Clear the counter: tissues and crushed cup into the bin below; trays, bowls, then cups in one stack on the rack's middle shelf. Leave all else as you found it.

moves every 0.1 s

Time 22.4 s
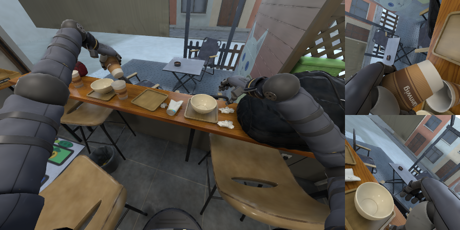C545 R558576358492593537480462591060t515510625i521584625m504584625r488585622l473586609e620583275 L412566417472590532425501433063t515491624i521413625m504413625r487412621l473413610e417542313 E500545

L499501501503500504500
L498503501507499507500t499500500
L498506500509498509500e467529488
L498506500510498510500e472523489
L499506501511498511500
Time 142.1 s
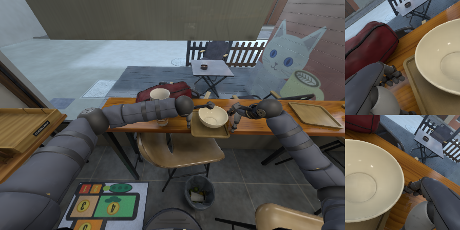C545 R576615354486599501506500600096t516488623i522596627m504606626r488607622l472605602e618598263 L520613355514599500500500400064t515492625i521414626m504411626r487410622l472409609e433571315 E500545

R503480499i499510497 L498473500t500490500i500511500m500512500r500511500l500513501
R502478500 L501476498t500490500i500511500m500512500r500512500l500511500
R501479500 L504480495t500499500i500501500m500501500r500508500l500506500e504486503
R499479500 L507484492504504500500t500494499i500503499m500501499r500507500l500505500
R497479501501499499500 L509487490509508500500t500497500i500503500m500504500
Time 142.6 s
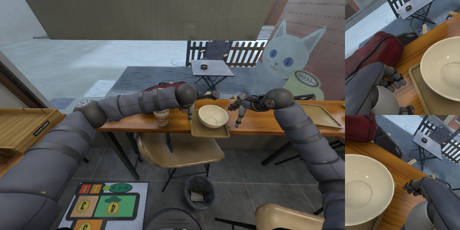C545 R577604353486599501506500600096t515488623i521606624m504606626r488607622l472605602e619594267 L521601353514599502498502400042t515481624i521425625m504423625r487426622l472424610e433565316 E500545

R493479501503498499500 L510490488510510499500m500505500
R491479501505497499500 L511492487510511499500t500502500i500499500m500501500
R489480501507495498500 L512493486510511500500t500495500i500502500m500500499
R487480502509494497500 L514494485511511500500t500501500i500499500m499500500
R486480502509494498500 L515495485511510499500t500496499i500502500m500502500
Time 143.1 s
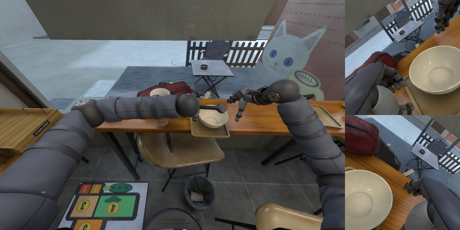C545 R572593355489599510498490599096t515488623i521606624m504606626r488607622l472605602e618592271 L527597347516597518479521405034t515476624i521429625m504427625r487428622l472426610e433564316 E500545

R485481502509495498500 L514496485510510499500t500501500i501500500
R484481502510495498500 L514496485510511499500
R483481502510494498500 L514496485510511499500
R483481502509494497500 L514496485510510500500e503497501
R484481503509494497500 L514496485510510500500i499500500
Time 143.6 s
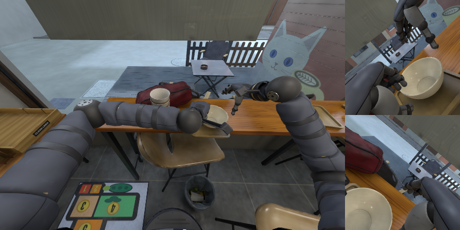C545 R564583356491596526488473595096t515488623i521606624m504606626r488607622l472605602e616592275 L535594340522592533462539416034t515477624i522429625m504428625r487428622l472426610e434564316 E500545

R484480503509494498500 L514495486511511499500
R485482502508495498500 L513496487510510499500
R490489501505497499500 L508498491506506500500
R496496500
hold
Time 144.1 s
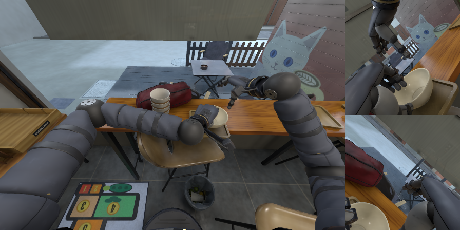C545 R558576358492593536480463591096t516488623i521606624m504606626r488607622l472605602e614591278 L541593335528587541451550428034t515477624i521429625m504428625r487428622l472426610e436564316 E500545

hold
hold
hold
L499500500
L499500501
hold
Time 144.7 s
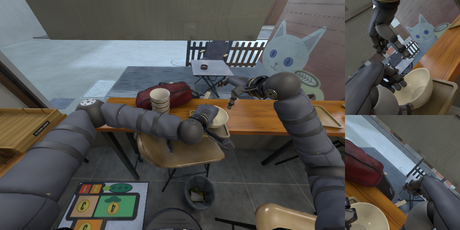C545 R558576358492593536480463591096t516488623i521606624m504606626r488607622l472605602e614591278 L540593335528587541451550428034t515477624i521429625m504428625r487428622l472426610e436564316 E500545

L499500500
hold
hold
R500500500
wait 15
L504506505
L508513509
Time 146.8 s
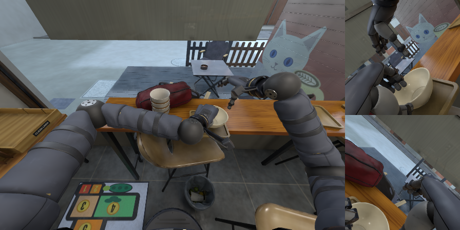C545 R558576358492593536480463591096t516488623i521606624m504606626r488607622l472605602e614591278 L541594336528587541451550428034t515477624i521429625m504428625r487428622l472426610e436565316 E500545

L508519509e505510499
L505521506500500499500e503511498
L503520505e502510498
L502519504
L503518504
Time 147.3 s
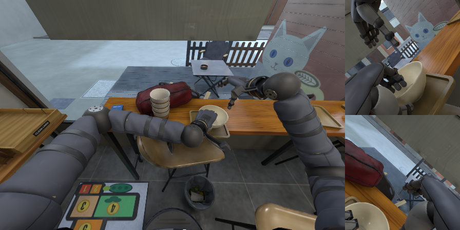C545 R558576358492593536480463591096t516488623i521606624m504606626r488607622l472605602e614591278 L544605339528587541452550428034t515477624i521429625m504428625r487428622l472426610e438570315 E500545

L503517504
L502511502
hold
hold
hold
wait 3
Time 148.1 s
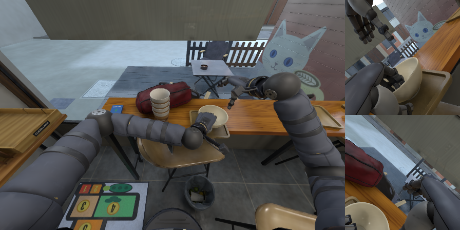C545 R558576358492593536480463591096t516488623i521606624m504606626r488607622l472605602e614591278 L545609340528587541452550428034t515477624i521429625m504428625r487428622l472426610e438574315 E500545

hold
Lt500496500i500503500m500503500r500505500l500504500
Lt500495500i500504500m500504500r500506500
Li500504500m500504500r500506500l500505500
Lt500496500i500504500m500504500r500506500l500506500
Lt500496500i500504500m500504500r500506500l500506500
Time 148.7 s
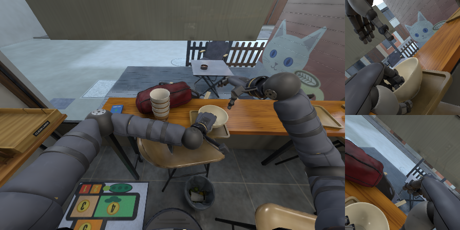C545 R558576358492593536480463591096t516488623i521606624m504606626r488607622l472605602e614591278 L545609340528587541452550428023t515472624i521434625m504434625r487437622l472433610e438574315 E500545

Lt500496500i500504500m500504500r500506500l500506500
Lt500496500i500504500m500504500r500506500l500500499
Lt500496500i500504500m500504500r500506500
Lt499496500i500504500m500504500
Lt499496500i500505500m500504500r500501499
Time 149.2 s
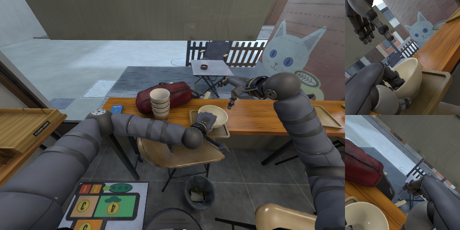C545 R558576358492593536480463591096t516488623i521606624m504606626r488607622l472605602e614591278 L545609340528587541452550428011t515466625i521441625m504440625r487443623l472434609e438574315 E500545

Lt500495500i500505500m500504500
Lt500501500i500503500m500504500
Li500500499m500505500
Lm500505500
Lt500497500i500502500m500500499
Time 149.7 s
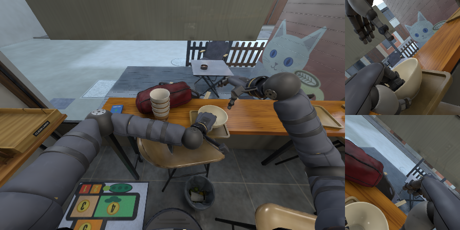C545 R558576358492593536480463591096t516488623i521606624m504606626r488607622l472605602e614591278 L545609340528587541452550428008t515467625i521442625m504446626r487442622l472434609e438574315 E500545

Lt501484495i500508498m500502498r501502499
Lt503473489i499515495m500505497r501504499l500501500
Lt504467484i499518492m500509496r501505498
Lt504470485i499518492
Lr500505498l500501500
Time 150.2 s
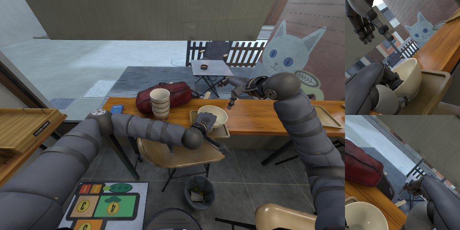C545 R558576358492593536480463591096t516488623i521606624m504606626r488607622l472605602e614591278 L545609340529586541452550428001t516461623i519444625m503446624r488444621l472435609e438574315 E500545

Lt503471486i500518492m501508496
hold
Ll500501500
hold
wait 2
L499495499505500498500
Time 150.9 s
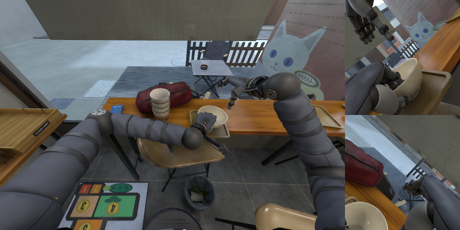C545 R558576358492593536480463591096t516488623i521606624m504606626r488607622l472605602e614591278 L545609340529586542452551428000t517461623i523445625m504447624r487444621l472436609e438574315 E500545

L499489499511500496500
L499487501514500496500t500472486m501506497l501501500e498501500
L500487504514500496500
L501489512511501496500
L502492521507501497500
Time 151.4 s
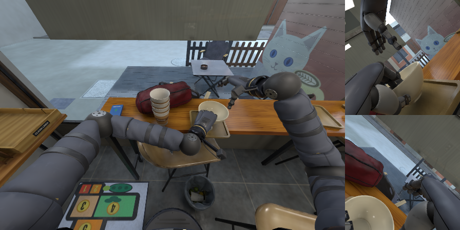C545 R558576358492593536480463591096t516488623i521606624m504606626r488607622l472605602e614591278 L545603343534574558456567441000t517461623i523445625m505448624r487445621l473435609e437575314 E500545

L503495533504500498500e501496501
L505499541e504494502
L505501545e507494502
L505501546t499473487i497518492m500505498r501505498e508497501
L505501547e512497501
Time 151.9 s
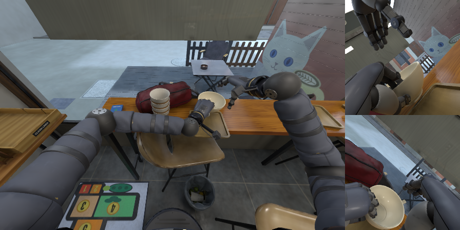C545 R558576358492593536480463591096t516488623i521606624m504606626r488607622l472605602e614591278 L547603365535572560457570443000t517461623i524445625m505448624r488445621l473435609e439573315 E500545

L506501547e516498501
L506501547e518499500
L505501544e519500499
L502500528e515500500
Lt497471486i493518491m500503498
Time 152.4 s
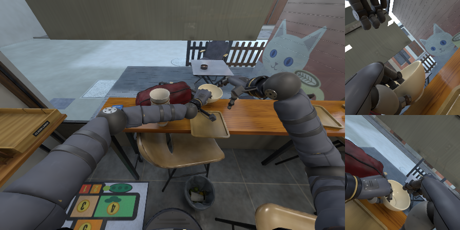C545 R558576358492593536480463591096t516488623i521606624m504606626r488607622l472605602e614591278 L550605387535572560456569443000t518462624i527446625m504448624r488445621l475435609e448572315 E500545

hold
hold
Li498518492m500505498l499501500
L500499500
L500499500502500500500
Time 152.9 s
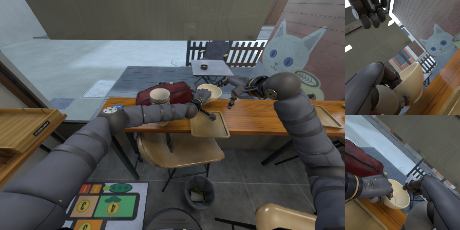C545 R558576358492593536480463591096t516488623i521606624m504606626r488607622l472605602e614591278 L550604387535572560457570443000t516461623i522445625m504448624r488445621l473436609e448572315 E500545

hold
L500498499501500499500
hold
Lt499473487i498518491l501502500
L499499499
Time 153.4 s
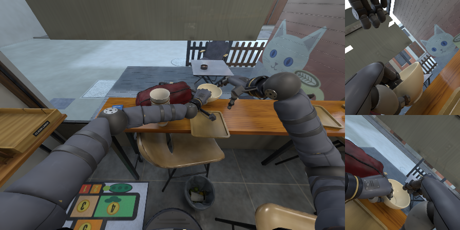C545 R558576358492593536480463591096t516488623i521606624m504606626r488607622l472605602e614591278 L550604387536571561457570443000t516461623i521445625m504448624r488445621l473436609e448572315 E500545

hold
hold
hold
hold
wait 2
L500506499497500500500
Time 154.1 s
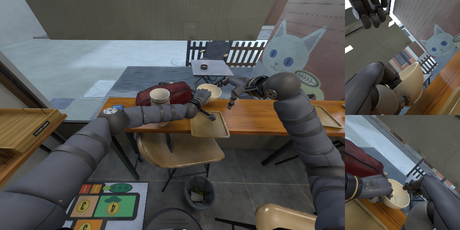C545 R558576358492593536480463591096t516488623i521606624m504606626r488607622l472605602e614591278 L550605387536571561457570443000t516461623i521445625m504448624r488445621l474437609e448572315 E500545

L500513498494500500500t498473488m501504498
L500514498
L499510499
L499505499
hold
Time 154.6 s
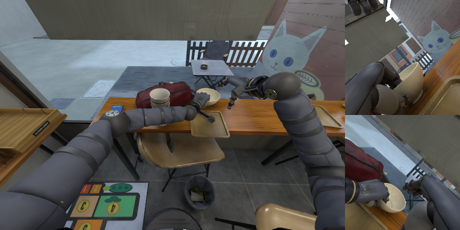C545 R558576358492593536480463591096t516488623i521606624m504606626r488607622l472605602e614591278 L550611387535574557457567439000t516461623i521445625m505448625r488445621l474437609e449575314 E500545

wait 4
L500498499
hold
hold
hold
Lt497474487m500503498l501502499
hold
hold
Lt497474488l501500500
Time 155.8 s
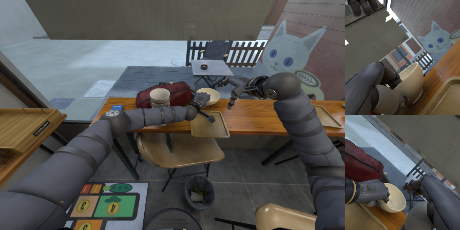C545 R558576358492593536480463591096t516488623i521606624m504606626r488607622l472605602e614591278 L550610387536574557457567439000t515461623i520445625m504447624r488445621l474437609e449575314 E500545

hold
hold
hold
L500499499500500500500t498481493i499513495m500503499r500503499
Lt499494498i500504499m500501500r500501500
L499499499500500500500t500501500i500499500m500499500r500499500l500499500
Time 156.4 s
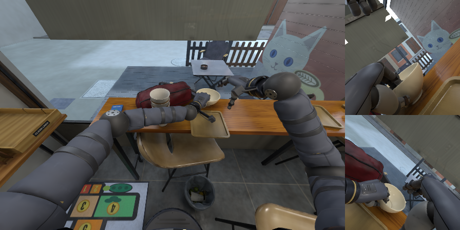C545 R558576358492593536480463591096t516488623i521606624m504606626r488607622l472605602e614591278 L550611387535575556457566439001t515462624i520444625m504447625r488445622l474436609e449574314 E500545

Lt500502500i501498500m500498500r500498500l500497500
L499499500500500500500t500503500i500497500m500496500r500496500l500496500
Lt500503500i500496500m500494500r500496500l500495500
Lt500513500i500487500m500485500r500491500l499491501
L499499499t499515499l500492501
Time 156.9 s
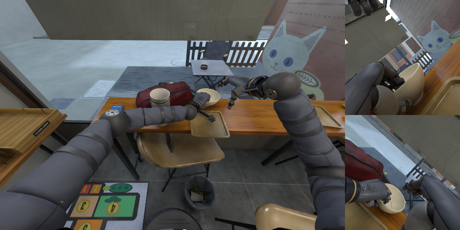C545 R558576358492593536480463591096t516488623i521606624m504606626r488607622l472605602e614591278 L550610387535575556457566439023t515473624i520434625m504435625r488437621l473427610e449574314 E500545

L498494497498500501500m500490500r500490500l499494500
L497488496497500502500t500503500r500493500l499499499e494481504
L496481493495500503500l499502499e494472506
L494475491494500504500t500498501l500502500e492466506
L494472490494500504500e493463505
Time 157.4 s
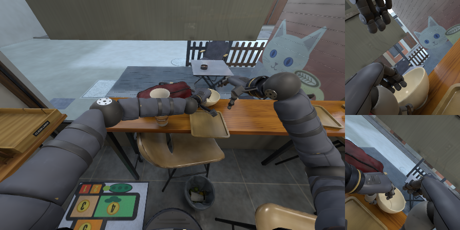C545 R558576358492593536480463591096t516488623i521606624m504606626r488607622l472605602e614591278 L548601383532581550454559434035t515479624i521429625m504429625r488428622l472426609e446564317 E500545

L494473491494500504500
L496483494
hold
hold
hold
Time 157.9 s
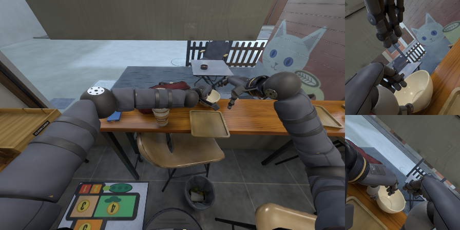C545 R558575358492593536480463591096t516488623i521606624m504606626r488607622l472605602e614591278 L546596381529584547452555432034t515478624i521429625m504428625r488428622l473426609e444554317 E500545

hold
hold
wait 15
L483485502498498500500t500504500i500495500m500495500r500495500l500495500
L466470504497496501500t500513500i500486500m500487500r500487500l500487500
L458462505498495501500t500512500e466467496
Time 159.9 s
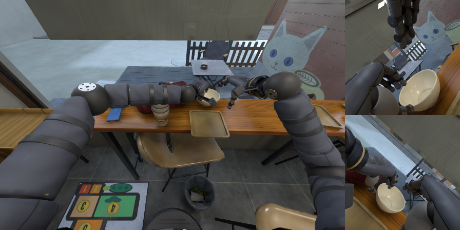C545 R557576358492593536480463591096t516488623i521606624m504606626r488607622l472605602e614591278 L539590382528585546454553429045t515483625i521423625m504423625r488422622l472420610e438549317 E500545

L458464504498496501500e468469494
L459464504497495501500e470470492
R501500500501500500500 L460465504497495501500e471472490
L460467503497495501500e472473488
L459469502497495501500e471476486
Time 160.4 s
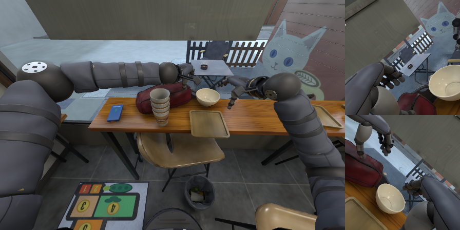C545 R558576358492593537480462590096t516488623i521606624m504606626r488607622l472605602e614591278 L517571384522587544459549423060t515491624i521416625m504416625r488415622l472413609e422534312 E500545

L457472499498495500500e470480485
L456476497498495500500e469483483
R500500500500501500500 L456481494497496501500
L456484491497496501500
L456488487498495501500
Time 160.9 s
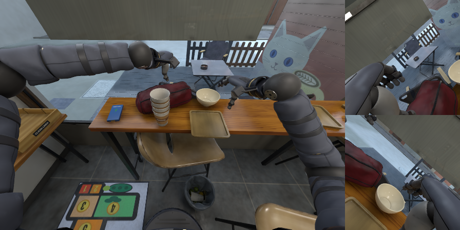C545 R558576358492593537481462591096t516488623i521606624m504606626r488607622l472605602e614591278 L494559382518589542466546418060t515491624i521415625m504416625r488415622l472413609e405526303 E500545

R500500500 L454492485498495501500e467495477
L453496482497496501500e466497474
L452500480497496501500e465502472
L452502479497495501500e466504470
L452503478497495501500e467506468
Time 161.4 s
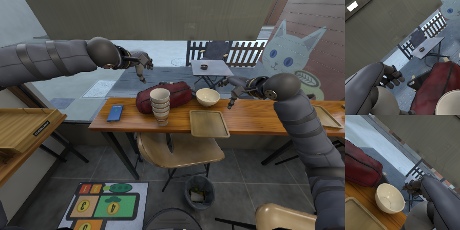C545 R558576358492593537481462591096t516488623i521606624m504606626r488607622l472605602e614591278 L469557372513591540473542413060t515491624i521415625m504416625r488415622l472413609e386526289 E500545

L452504477497495501500e468509466
L452503477498496501500e470512464
R500500500 L452503477498496501500e472514463
L455503479497496501500
L472502487
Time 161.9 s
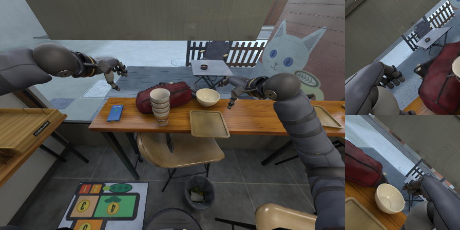C545 R558576358492593537481462591096t516488623i521606624m504606626r488607622l472605602e614591278 L443560360509593537479538410060t515491624i521415625m504416625r488415622l472413609e371533270 E500545

L491501496499499500500
hold
hold
hold
hold
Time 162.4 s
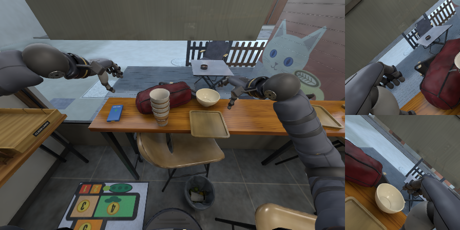C545 R558576358492593537481462591096t516488623i521606624m504606626r488607622l472605602e614591277 L440560359508593536480537409060t515491624i521415625m504416625r488415622l472413609e369534268 E500545

R499499499 L498499499
R500499499
hold
hold
R500500500 L500500500
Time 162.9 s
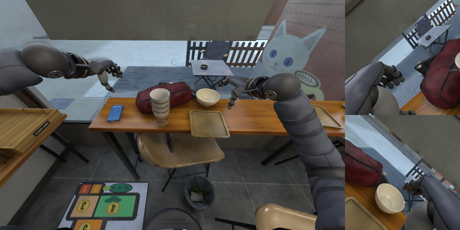C545 R558576358492593537481462591096t516488623i521606624m504606626r488607622l472605602e614591278 L440560359508593536480537409060t515491624i521415625m504416625r488415622l472413609e369534268 E500545

hold
hold
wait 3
Le500510504
Le499518506
Le499522507
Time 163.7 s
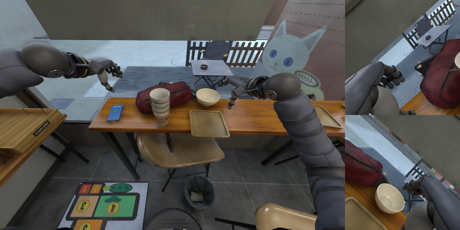C545 R558575358492593537481462591096t516488623i521606624m504606626r488607622l472605602e614591278 L440560359508593536480537409060t515491624i521415625m504416625r488415622l472413609e369538269 E500545

Le500520507
Le501518507
Le501520507
Le502519507
Le503519508
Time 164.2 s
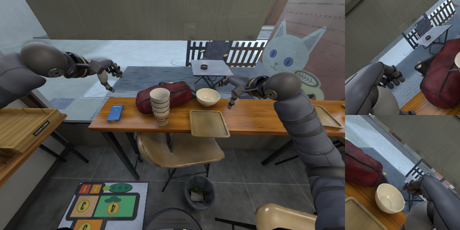C545 R558575358492593537481462591096t516488623i521606624m504606626r488607622l472605602e614591278 L440559359509593536480537409060t515491624i521415625m504416625r488415622l472413609e369548273 E500545

Le503520509
Re499500500 Le505522509
Le507523510
Le507523509
Le510525511
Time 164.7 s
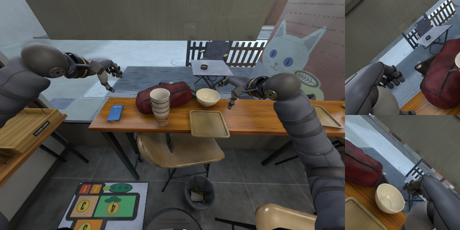C545 R558576358492593537481462591096t516488623i521606624m504606626r488607622l472605602e614591278 L440560359509593536480537409060t515491624i521415625m504416625r488415622l472413609e372560277 E500545

L501500500500500501500e511526512
Le512526512
Le517529514
Le519530514
Le520529513
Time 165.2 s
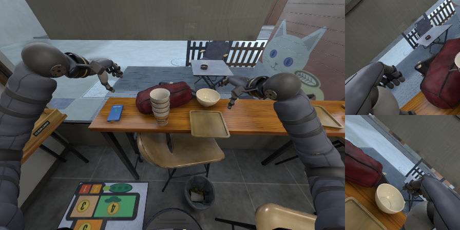C545 R558575358492593537481462591096t516488623i521606624m504606626r488607622l472605602e614591278 L440560359508593536480537409060t515491624i521415625m504416625r488415622l472413609e380575284 E500545

Le515520509
L500500500
hold
hold
hold
hold
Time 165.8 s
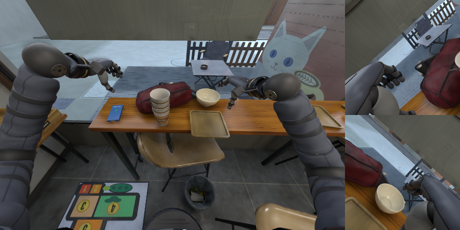C545 R558576358492593537481462591096t516488623i521606624m504606626r488607622l472605602e614591278 L440560359508593536480537409060t515491624i521415625m504416625r488415622l472413609e384580286 E500545

hold
B500500497
B500500486
B500500468
R502500499 L502500500 B500500452
R504500499500501500500 L504500500 B500500447
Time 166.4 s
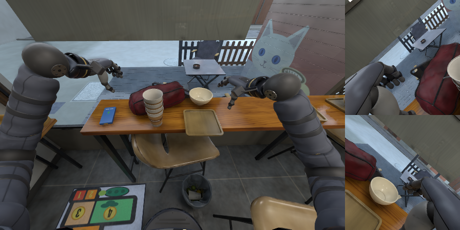C545 R558576358492593537481462591096t516488623i521606624m504606626r488607622l472605602e615591278 L440560359508593536480537409060t515491624i521415625m504416625r488415622l472413609e384580286 E500545

B500500452
R500500500 B500500467
B500500486
R495499500 L495500499 B499500497
B498500495
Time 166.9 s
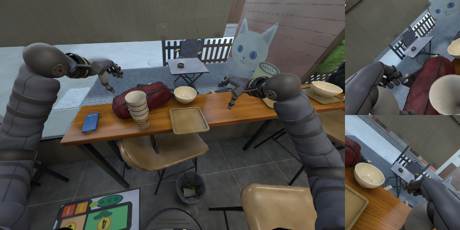C545 R558576358492593537481462591096t516488623i521606624m504606626r488607622l472605602e614591278 L440560359508593536480537409060t515491624i521415625m504416625r488415622l472413609e384580286 E500545

B496500488
B494500481
B493500476
R502500499 L502499499 B491500471
B490500467
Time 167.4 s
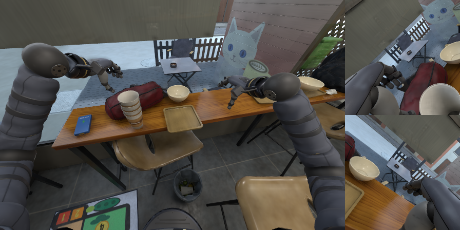C545 R558576358493593537481462591096t516488623i521606624m504606626r488607622l472605602e614591278 L440560359508593536480537409060t515491624i521415625m504416625r488415622l472413609e383580286 E500545

L500500500 B488500462
B487501457
B485501452
B484501449
R501499498 B483501446
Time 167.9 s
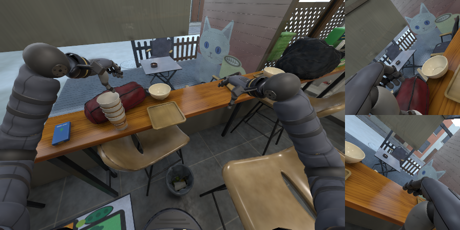C545 R558576358493593537482462591096t516488623i521606624m504606626r488607622l472605602e614591278 L440560359508593536480537409060t515491624i521415625m504416625r488415622l472413609e384580286 E500545

B482501441
L500500500 B481501437
B479501434
B478501430
B477502427
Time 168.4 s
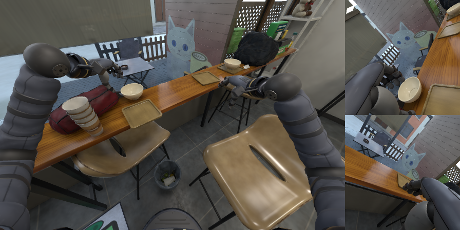C545 R558576358493593537481462591096t516488623i521606624m504606626r488607622l472605602e614591277 L441560359508593536480537409060t515491624i521415625m504416625r488415622l472413609e384580286 E500545

B477502424
B476502423
R500501499 B475502420
B474502418
L500494483 B474502417
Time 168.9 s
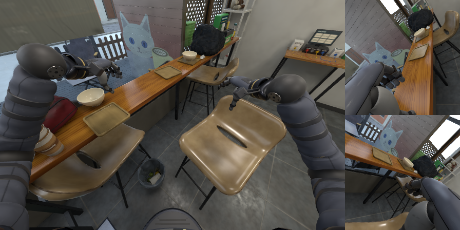C546 R558577353493593536481464591096t516488623i521606624m504606626r488607622l472605602e616591268 L441561355508593535480536409060t515491624i521415625m504416625r488415622l472413609e383579277 E500545

B473502415
B473502413
B473502413
B474502412
B473502412
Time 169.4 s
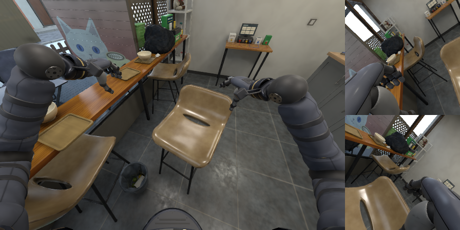C546 R558576353492593537481463591096t516488623i521606624m504606626r488607622l472605602e615591270 L441560354508593536480536409060t515491624i521415625m504416625r488415622l472413609e382579279 E500545

B473502412
B473502413
B473502413
B473502414
B474502416
